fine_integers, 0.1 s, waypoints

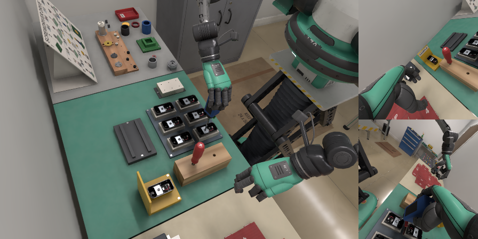R 366 -46 993, 0 12 -99, 1 99 12, 36, tips 7 21 123, 22 69 125, 5 74 126, -13 70 122, -27 67 109. L 441 242 1006, -1 -3 -100, -97 26 0, 54, tips 15 -12 124, 23 -81 125, 6 -81 126, -10 -40 66, -21 -40 59. Base. Camera 775 337 1584, -35 -49 -80, -89 45 11
36555,-4588,99302,-203,-31356,-1912,3555,702,2104,12327,2192,6949,12504,525,7370,12553,-1342,7031,12195,-2719,6704,10911,44058,24217,100621,18941,-24765,229,5379,1507,-1223,12434,2349,-8094,12512,613,-8110,12553,-982,-3991,6609,-2097,-3952,5949,0,0,0

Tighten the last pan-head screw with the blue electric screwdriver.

36620,-4564,99363,-128,-31328,-1802,2062,1816,6258,10731,2020,4941,11909,374,5808,12110,-1234,6277,11973,-2712,6691,10909,44100,24284,100534,18938,-24762,224,5388,1513,-1166,12433,2348,-8111,12514,610,-8114,12549,-984,-3992,6606,-2073,-3953,5963,-19,6,-1
